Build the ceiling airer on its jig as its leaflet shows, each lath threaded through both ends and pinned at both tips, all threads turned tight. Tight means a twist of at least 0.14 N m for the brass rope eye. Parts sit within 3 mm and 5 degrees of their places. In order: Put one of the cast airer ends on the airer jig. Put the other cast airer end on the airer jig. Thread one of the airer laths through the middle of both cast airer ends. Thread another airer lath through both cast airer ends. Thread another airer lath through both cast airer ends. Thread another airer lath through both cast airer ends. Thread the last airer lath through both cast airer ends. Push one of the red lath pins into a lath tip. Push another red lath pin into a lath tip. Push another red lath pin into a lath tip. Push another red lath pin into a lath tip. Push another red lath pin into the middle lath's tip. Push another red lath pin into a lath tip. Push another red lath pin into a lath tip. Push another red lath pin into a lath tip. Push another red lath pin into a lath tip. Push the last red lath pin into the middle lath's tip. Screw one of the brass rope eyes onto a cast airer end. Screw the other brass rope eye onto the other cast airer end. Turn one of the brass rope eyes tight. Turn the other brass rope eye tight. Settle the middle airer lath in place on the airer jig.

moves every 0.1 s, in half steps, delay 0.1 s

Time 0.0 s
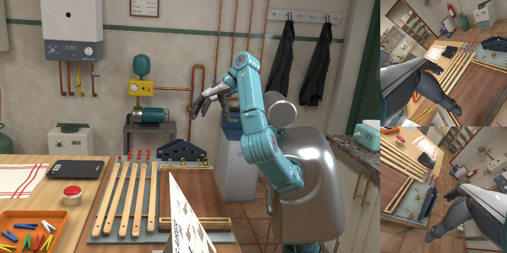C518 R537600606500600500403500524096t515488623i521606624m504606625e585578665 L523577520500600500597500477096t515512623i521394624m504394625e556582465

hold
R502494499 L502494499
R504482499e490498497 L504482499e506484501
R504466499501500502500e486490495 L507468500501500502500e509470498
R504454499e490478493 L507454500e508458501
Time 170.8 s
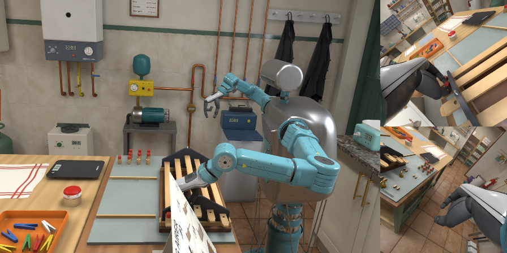C518 R536617665501599483400500492014t515527625i515567626m507543574e605595728 L503636467498598518600500508003t515466624i516441625m507455563e600597457

L500516500i500502499m500501503
Lt500498499m500501504
Li500501500m500501504
Lt500499500m500500504
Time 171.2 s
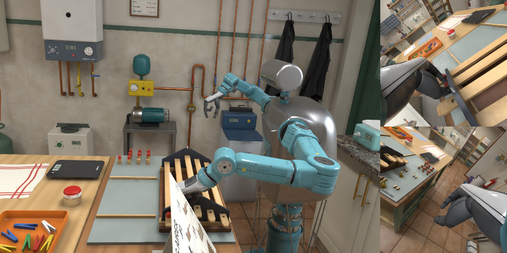C518 R536617665501599483400500492014t515527625i515567626m507543574e605595728 L503639467498598518600500508003t515467624i516440625m506456567e600598457

Lt501496499i501504499m500500502
Li501505499m500499500
Lt500496499i500504499m500500499
Lt500498499i500502499
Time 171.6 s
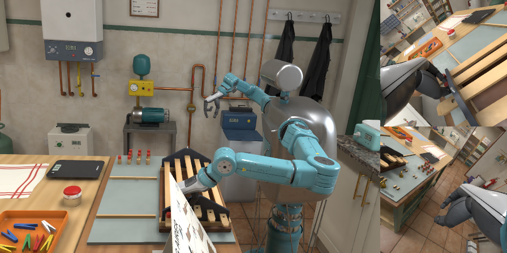C518 R536617665501599483400500492014t515527625i515567626m507543574e605595728 L503639467498598518600500508003t516466624i516440625m507456569e600598457

Lt500498500
Lt500499500i500501500m500500501
Lt500499500
Li500501500m500500499
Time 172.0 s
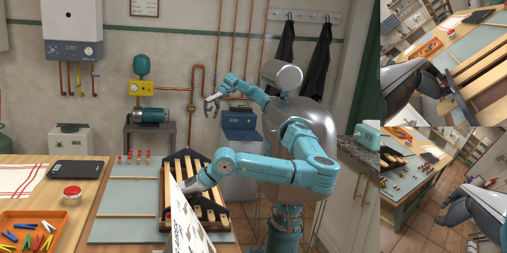C518 R536617665501599483400500492014t515527625i515567626m507543574e605595728 L503639467498598518600500508004t515467624i516440625m507456569e600598457

Lt500501500i500499500m500500499
Lt500502500i500498500
Lt500503500i500497500
Lt500503500
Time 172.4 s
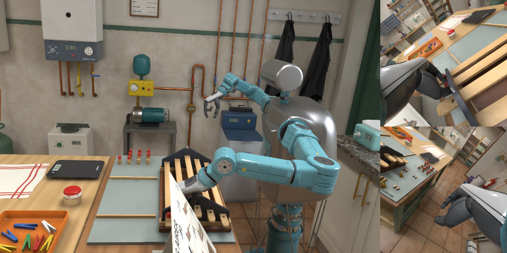C518 R536617665501599483400500492014t515527625i515567626m507543574e605595728 L503639467498598518600500508006t515468624i516439626m507456569e600598457

Lt500503500i499496500m500500502
hold
Lm500500502
Lt500501500i500499500m500500502
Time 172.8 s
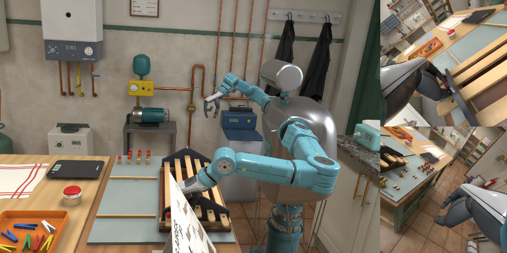C518 R536617665501599483400500492014t515527625i515567626m507543574e605595728 L503639467498598518600500508011t515471624i515435626m507456570e600598457

L500488500m500500502
L500468500m499500502
L500438503m499500502
L498408507
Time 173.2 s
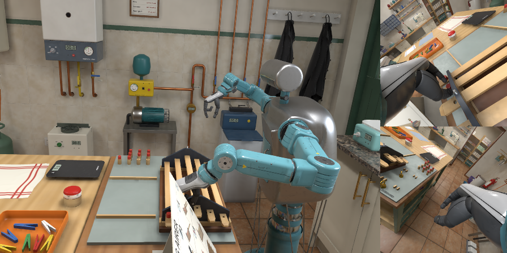C518 R536617665501599483400500492014t515527625i515567626m507543574e605595728 L503634467498598518600500508012t515472624i515434626m506456573e600597457

L494392515
L489390528500502500500m500500501
L484398545e454466512
Re501494502 L480412566e451458515
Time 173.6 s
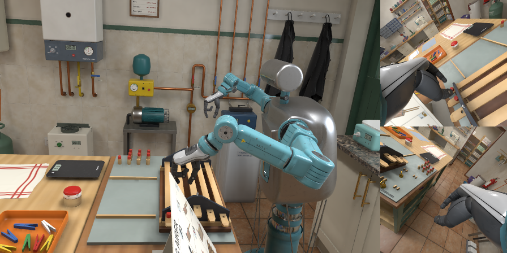C518 R536617665501599483400500492014t515527625i515567626m507543574e605595728 L502612472498598518600501508012t515472624i515434626m506457574e594594458

L474436585500502500500e452460519
L468464600
L463490606499502498500
L464510608500502500500
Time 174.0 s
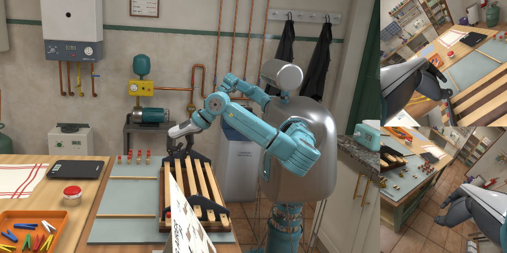C518 R536617665501599483400500492014t515527625i515567626m507543574e605594728 L496601490499598518600500507012t515472624i515434626m506457574e584586462

L468526607
L467536605500502500500e451486528
L466542604500504500500e449486532
L468542603e447488536
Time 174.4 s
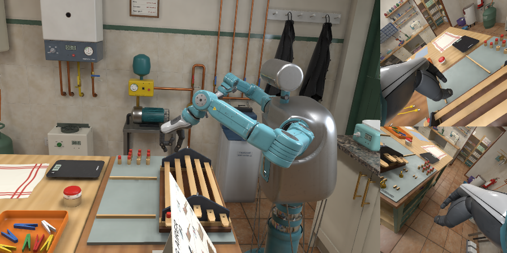C518 R536617665501599483400500492014t515527625i515567626m507543574e605594728 L488606513499599517600500505012t515472624i515434626m506457574e573583467

L469544601e443492541
L468542603501502502500e441492548
L468544603
L468544603500502500500
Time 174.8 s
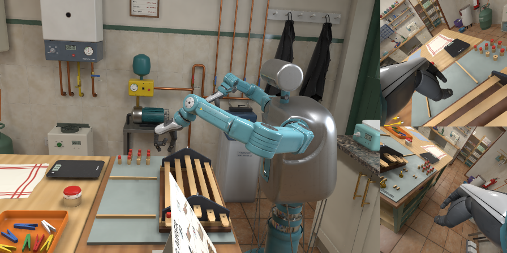C518 R536617665501599483400500493014t515527625i515567626m507543574e605594728 L481615534499599517600500504012t515472624i515434626m506457574e561580476

L468544603500502500500
L468542603
L468542603501502502500e447504576
L468542603e452506579
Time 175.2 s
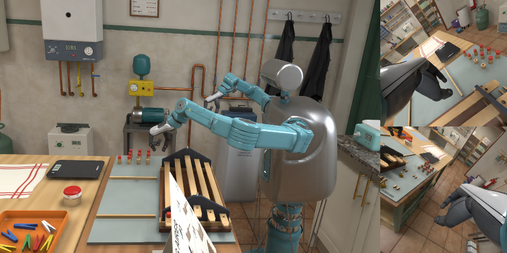C518 R536617665501599483400500493014t515527625i515567626m507543574e605594728 L474625556500599517600500502012t515472624i515434626m506457574e548581490

L468542603501502502500e454510588
L466544601500502500500
L470540593
L475534582501502502500
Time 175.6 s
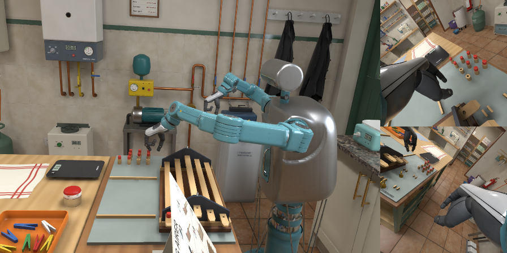C518 R536617665501599483400500493014t515527625i515567626m507543574e605594728 L468634578501599517600499501012t515472624i515434626m506457574e538583509

L480524560
L488514537
L495508516
L498502507
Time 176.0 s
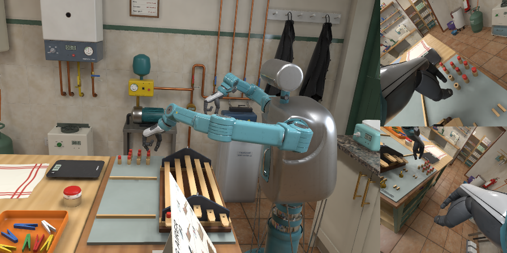C518 R536617665501599483400500492014t515527625i515567626m507543574e605594728 L464638589500598518600500500012t515472624i515434626m506457574e534588522

hold
hold
hold
B504498502
B514493506
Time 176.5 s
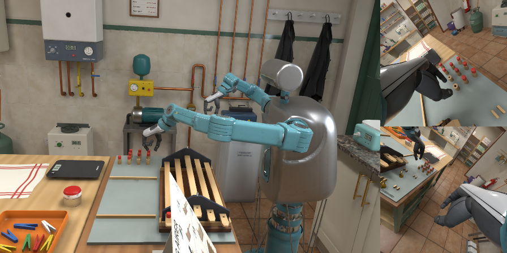C518 R536617665501599483400500492014t515527625i515567626m507543574e605594728 L464638589500598518600500500012t515472624i515434626m506457574e534588523

L497502500 B528486511
B540480516
B546477519
B545478518
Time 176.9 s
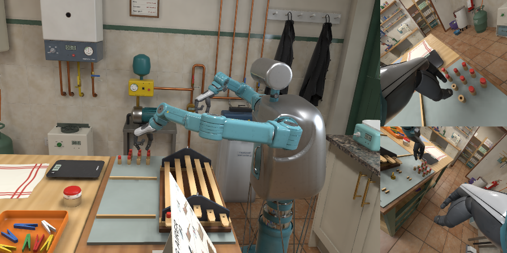C518 R520617669502599483401500489014t515527625i515567626m507543574e591594733 L451639590499598518600500504012t515472624i515434626m506457574e526588525

B537481515
B525487510
hold
hold
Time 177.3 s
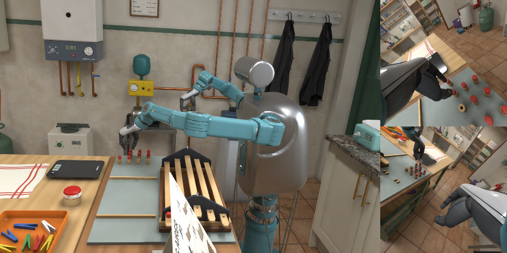C518 R503617673503598483401500485014t515527625i515567626m507543574e568594740 L437639591499598518600500508012t515472624i515434626m506457574e513588530

hold
hold
hold
hold
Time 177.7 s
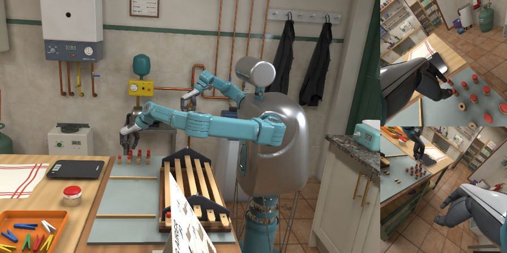C518 R504617672502599483401500485014t515527625i515567626m507543574e569594740 L438639591499598518600500508012t515472624i515434626m506457574e513588530

hold
hold
hold
L499520498
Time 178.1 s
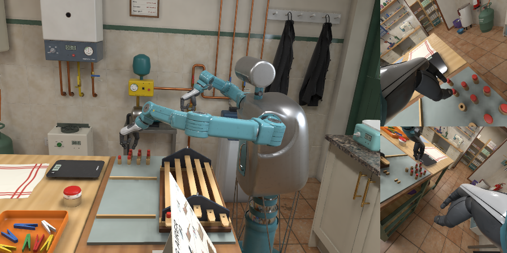C518 R504617672502599483401500485014t515527625i515567626m507543574e568594740 L438639591499598518600500508012t515472624i515434626m506457574e513588530

L499540496
L499552496
L499548498
L500538500
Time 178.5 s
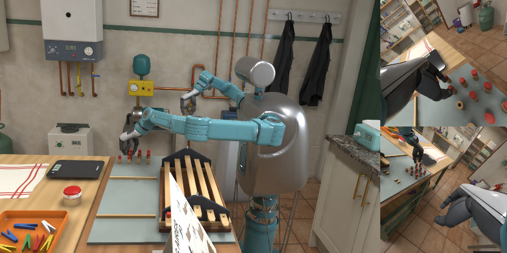C518 R504617672502599483401500485014t515527625i515567626m507543574e568594740 L438647590499598518600500508012t515472624i515434626m506457574e513591529

L501524502
L500512500
hold
L500500500
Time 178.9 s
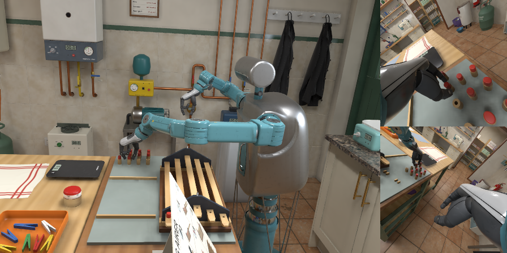C518 R504617672502599483401500485014t515527625i515567626m507543574e568594740 L438651590499598518600500508012t515472624i515434626m506457574e512595530

Lt500497500i500503500
Lt500496499i500504499
Lt501484495i502516495m500500498
Lt500497500i500503500m501500500
Lt501490497i501510497m500500499
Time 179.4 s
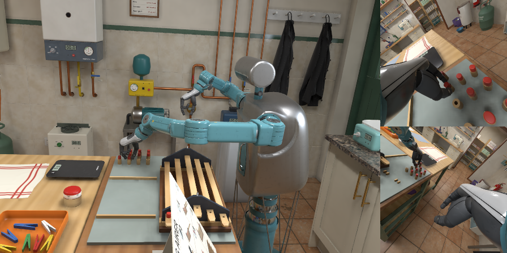C518 R504617672502599483401500485014t515527625i515567626m507543574e568594740 L438651590499598518600500508004t515467623i516440624m506457574e512595530

Lt503477491i504523490m500500497
L500496500t504470485i506530484
L500478500t503475489i504525488m500500497
L502458499t504478491i502524489m500500497
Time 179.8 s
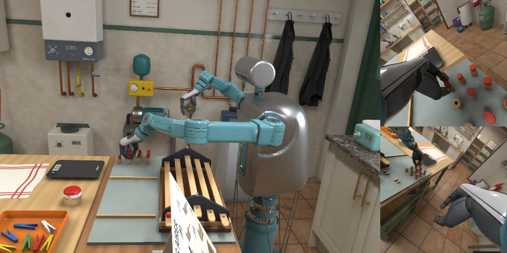C518 R504617672502599483401500485014t515527625i515567626m507543574e568594740 L438651590499598518600500508000t514464623i519442624m506456571e512595529

L510444487t505480493i503521491m500500497e505466484
L521440471t504484494i502517493m500500497e512456466
L543454447t503487496i502513495m500500497e523464435
L560472427499500498500t502490497i502510497m500500497
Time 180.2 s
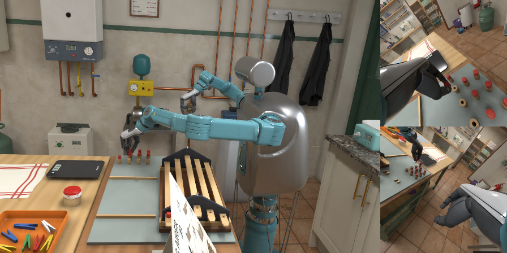C518 R504617672502599483401500485014t515527625i515567626m507543574e568594740 L440640587498598518600500508001t515465623i516442624m506456567e514588525

L569482415t502492498i501508498m500500497
L570484414t502493498i501506498
L572486413t502495498i501506498m500499498
L571484411t501496499i501504499
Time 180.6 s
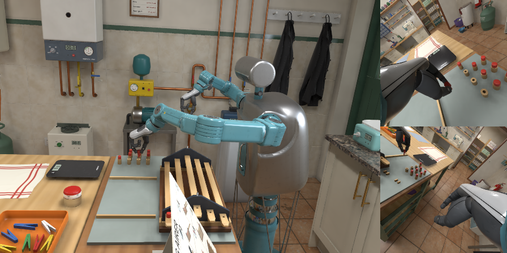C518 R504617672502598483401500485014t515527625i515567626m507543574e569594740 L453635571498599517600500508002t516466624i516441625m506456564e523585506

L571484411t500496499e575494417
L570484414t500492498i501508498
L570484414i501509497
L571484411t501491498
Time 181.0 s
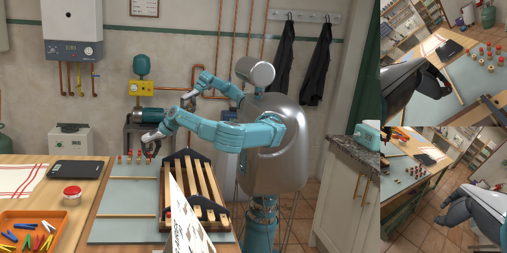C518 R504617672502598483401500485014t515527625i515567626m507543574e569594740 L468632553498598517600500508003t516466624i516441625m506455563e539584488

L571484411t501493499i501507498
L572484413t501494498i501506498
L570486414t500495499i500504499
L569484412t500497499i500503499m500500502
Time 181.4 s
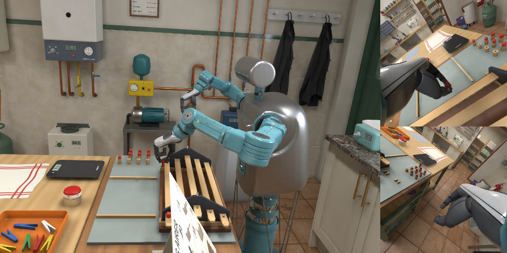C518 R504617672502598483401500485014t515527625i515567626m507543574e569594740 L483628535498598517600500508003t516466624i516441625m506455563e560589475

L571484411t500498499i500502499m500501503
L571484411t500499500i500501500m500501504
L571484411m500501504
L569484412t500496499i501504499e596542504
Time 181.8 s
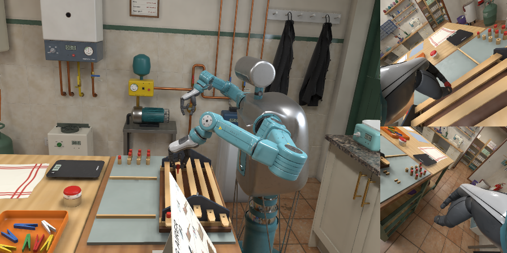C518 R504617672502598483401500485014t515527625i515567626m507543574e569594740 L498625516498598517600500508003t516467624i516440625m506456565e582596470

L569484412t500496499e587544509
L569484412e574544514
L571484411t500498500i500503500
L571484411i500502500m500500501
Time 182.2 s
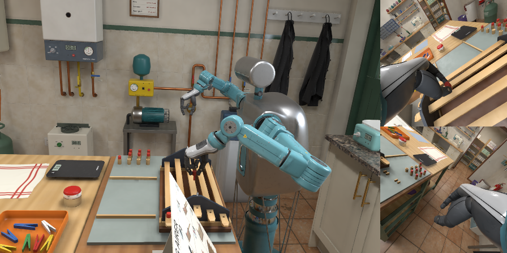C518 R504617672502598483401500485014t515527625i515567626m507543574e568594740 L513622498498598517600500508003t516466624i516441625m507457568e601605472

L569488412500500500500t500499500m500500502
L567498413e546528520
L562524423i500501499m500500502e540532522
L550550437m500500502
